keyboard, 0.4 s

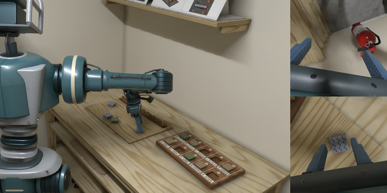R 14 756 1346, 25 97 -1, -3 -1 -100, 51. L -622 316 1311, 0 100 0, -100 0 -7, 110. Base. Camera 1688, 2 41 91, 100 -5 0

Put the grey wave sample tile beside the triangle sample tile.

R> f15 x31
